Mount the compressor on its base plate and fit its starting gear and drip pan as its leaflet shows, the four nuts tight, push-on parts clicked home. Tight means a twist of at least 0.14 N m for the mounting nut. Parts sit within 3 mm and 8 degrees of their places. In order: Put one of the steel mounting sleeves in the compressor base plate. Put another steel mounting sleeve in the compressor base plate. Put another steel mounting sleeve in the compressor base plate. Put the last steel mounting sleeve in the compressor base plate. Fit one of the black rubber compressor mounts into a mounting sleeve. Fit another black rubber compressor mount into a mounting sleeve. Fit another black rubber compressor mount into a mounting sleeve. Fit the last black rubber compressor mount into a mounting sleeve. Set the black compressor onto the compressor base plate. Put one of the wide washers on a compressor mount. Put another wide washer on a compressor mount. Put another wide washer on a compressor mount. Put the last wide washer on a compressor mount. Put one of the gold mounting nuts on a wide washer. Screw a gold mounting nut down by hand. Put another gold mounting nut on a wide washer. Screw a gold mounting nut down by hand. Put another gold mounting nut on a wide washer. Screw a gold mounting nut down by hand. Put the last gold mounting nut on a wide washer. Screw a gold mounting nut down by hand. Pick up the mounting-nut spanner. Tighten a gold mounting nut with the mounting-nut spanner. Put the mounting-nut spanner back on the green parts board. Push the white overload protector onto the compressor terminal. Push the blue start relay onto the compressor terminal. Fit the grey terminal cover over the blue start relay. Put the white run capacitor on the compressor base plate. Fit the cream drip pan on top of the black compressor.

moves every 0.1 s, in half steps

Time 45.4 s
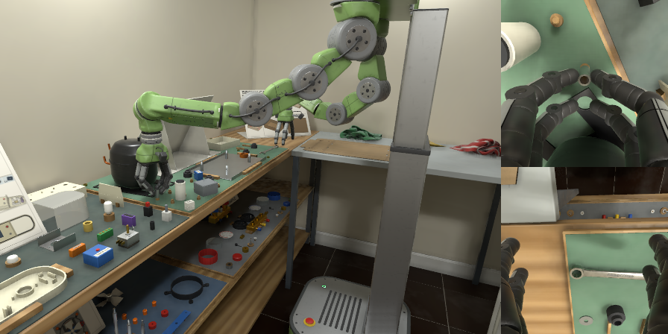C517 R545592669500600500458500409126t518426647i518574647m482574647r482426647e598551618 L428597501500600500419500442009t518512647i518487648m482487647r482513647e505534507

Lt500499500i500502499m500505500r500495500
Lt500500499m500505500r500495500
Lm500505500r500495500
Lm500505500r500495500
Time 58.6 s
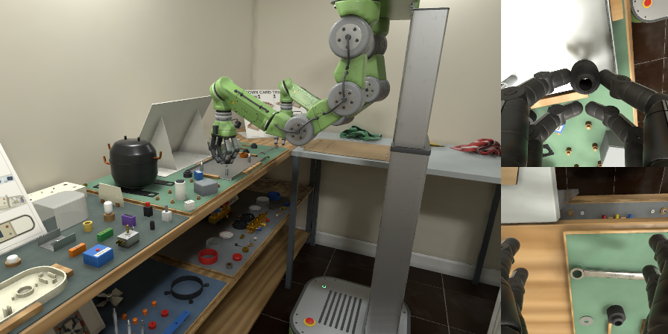C517 R545592669500600500458500409126t518426647i518574647m482574647r482426647e598551618 L478588555501600499577499436024t518520646i518480646m482491642r482509642e544552526

L503520501
L502522499497500499500
L503516497
L505508496
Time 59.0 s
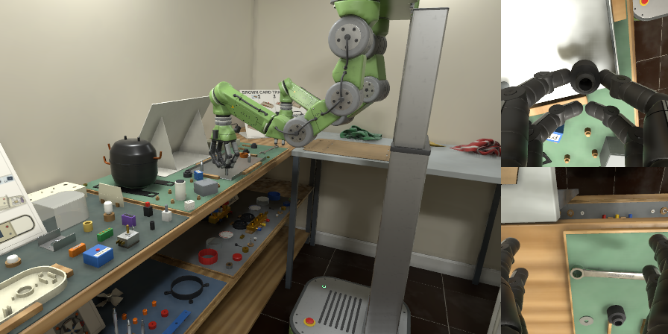C517 R545592669500600500458500409126t518426647i518574647m482574647r482426647e598551618 L478592555502600497577496436024t518520646i518480646m482491642r482509642e543553526

L504504498
L502502504
L499500503
L496500500
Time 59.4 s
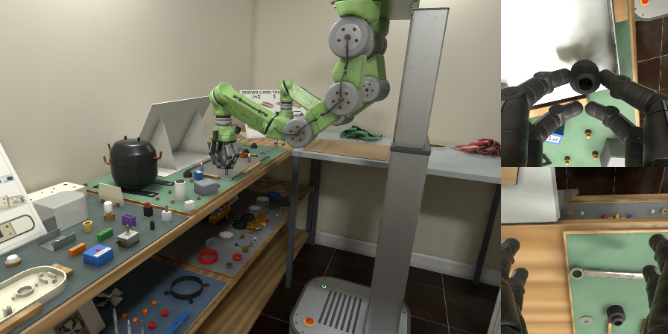C517 R545592669500600500458500409126t518426647i518574647m482574647r482426647e598551618 L478593556502600497577496436025t518521646i518479646m482491642r482509642e543554527

L497500497
L501498493
L506500493
L507500497
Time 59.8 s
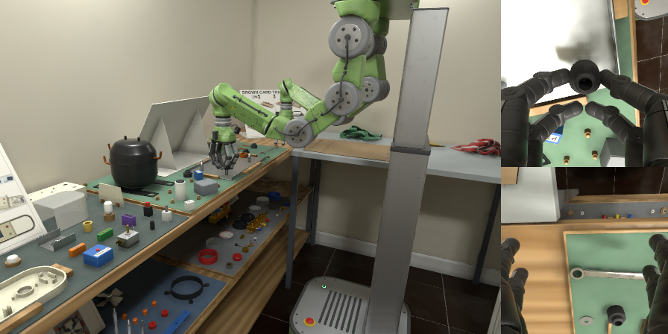C517 R545592669500600500458500409126t518426647i518574647m482574647r482426647e598551618 L478593555502600497577497436026t518521646i518479646m482491642r482509642e544554526

L505500502
L502500505
L500500504
L496500500
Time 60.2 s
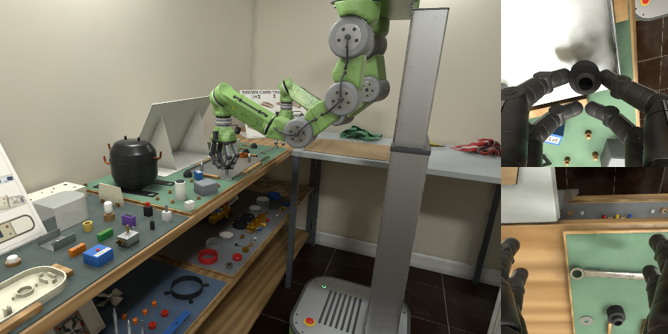C517 R545592669500600500458500409126t518426647i518574647m482574647r482426647e598551618 L478593556502600497577496436026t518521646i518479646m482491642r482509642e544554527

L499502498
L503502497
hold
hold
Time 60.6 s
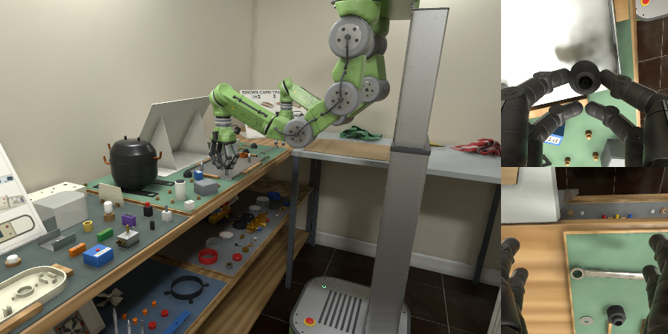C517 R545592669500600500458500409126t518426647i518574647m482574647r482426647e598551618 L478593556502600497577497436026t518521646i518479646m482491642r482509642e543554527

L501496497
L503490497
L505492496
L505496498
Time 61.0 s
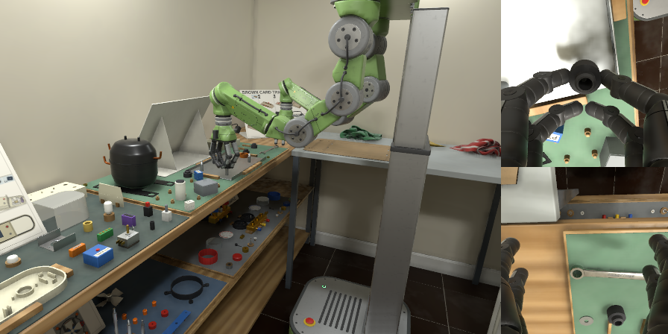C517 R545592669500600500458500409126t518426647i518574647m482574647r482426647e598551618 L478592555502600497577497436026t518521646i518479646m482491642r482509642e544554526

L504500500
R502498499 L502500504
L497500503
L496500500
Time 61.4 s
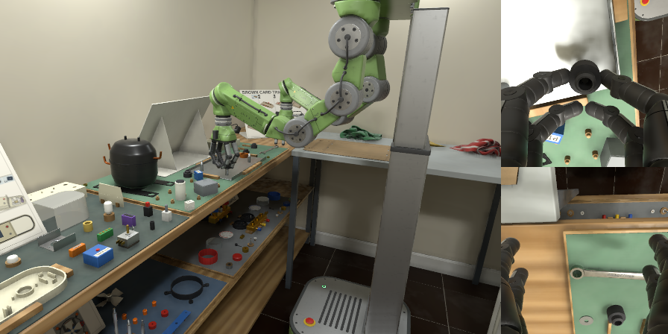C517 R545592669500600500458500409126t518426647i518574647m482574647r482426647e598551618 L478593556502600497577496436026t518521646i518479646m482491642r482509642e543554527

L498500495
L501500493
L506500495
L508498499
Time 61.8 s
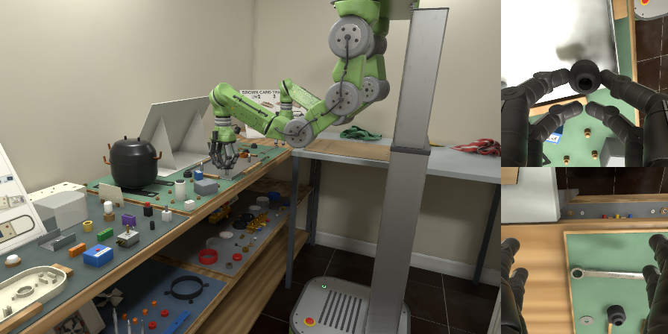C517 R545592669500600500458500409126t518426647i518574647m482574647r482426647e598551618 L478593555502600497577496436026t518521646i518479646m482491642r482509642e544554526

L506498504
L501500506
L497500503
L496500500
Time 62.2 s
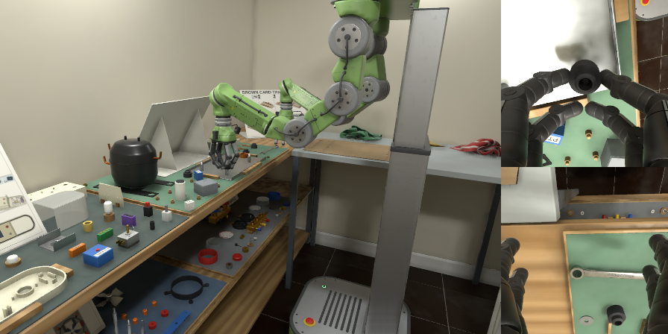C517 R545592669500600500458500409126t518426647i518574647m482574647r482426647e598551618 L478593556502600497577496436026t518521646i518479646m482491642r482509642e543554527

L498500495
L502500490
L507500492
L510500498
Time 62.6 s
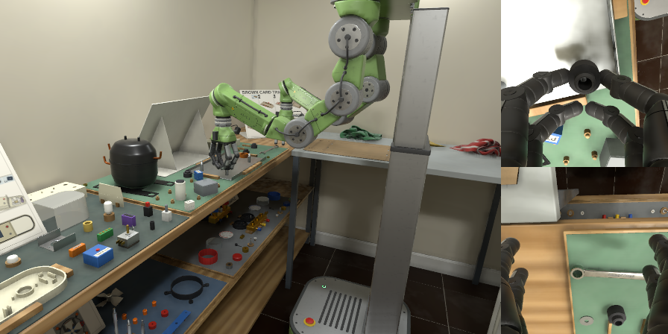C517 R545592669500600500458500409126t518426647i518574647m482574647r482426647e598551618 L478593555502600497577497436026t518520646i518478647m482491642r482509642e544554526

L506500504
L502500505
L501500502
L499500498
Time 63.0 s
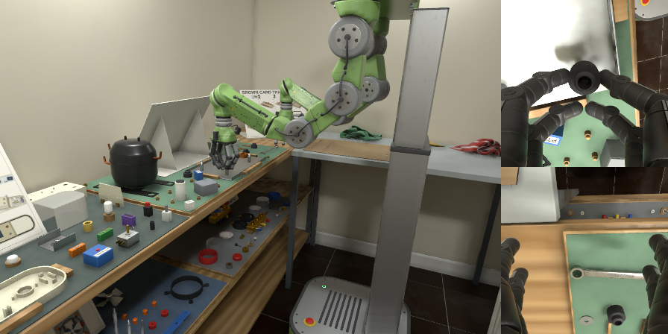C517 R545592669500600500458500409126t518426647i518574647m482574647r482426647e598551618 L478594556502600497577497436026t518520646i518478647m482491642r482509642e544554526

hold
hold
hold
L501510497
